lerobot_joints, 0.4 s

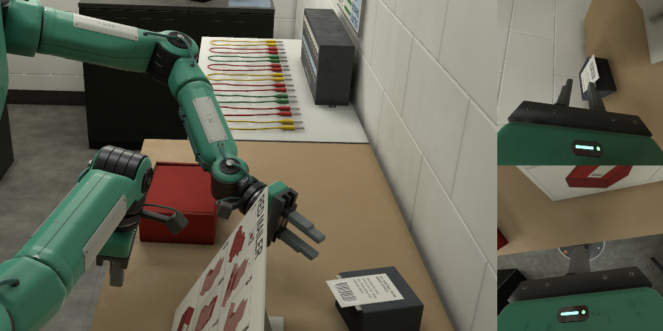R joints 58 53 -73 131 -103 89 -102, 391 -180 119, -10 14 -99, -5 -99 -13, 0. L joints 75 19 -106 86 -20 -28 16, 722 -91 132, 72 -65 -27, -20 18 -96, 30. Torso joints 709. Base. Camera 554 -1094 773, 4 90 -44, 100 -3 4
{"right_j1.pos": 58.2, "right_j2.pos": 53.0, "right_j3.pos": -73.2, "right_j4.pos": 131.4, "right_j5.pos": -102.7, "right_j6.pos": 89.0, "right_j7.pos": -102.5, "right_grip.pos": 0, "left_j1.pos": 75.3, "left_j2.pos": 19.3, "left_j3.pos": -105.6, "left_j4.pos": 86.0, "left_j5.pos": -20.3, "left_j6.pos": -28.2, "left_j7.pos": 15.9, "left_grip.pos": 28, "t1.pos": 708.8, "forward.pos": 0.0, "left.pos": 0.0, "turn_left.pos": 0.0}

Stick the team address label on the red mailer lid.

{"right_j1.pos": 58.2, "right_j2.pos": 53.0, "right_j3.pos": -73.2, "right_j4.pos": 131.4, "right_j5.pos": -102.8, "right_j6.pos": 89.0, "right_j7.pos": -102.5, "right_grip.pos": 0, "left_j1.pos": 72.8, "left_j2.pos": 17.4, "left_j3.pos": -105.1, "left_j4.pos": 83.2, "left_j5.pos": -23.9, "left_j6.pos": -27.7, "left_j7.pos": 17.9, "left_grip.pos": 28, "t1.pos": 709.3, "forward.pos": 0.0, "left.pos": -0.1, "turn_left.pos": 0.0}
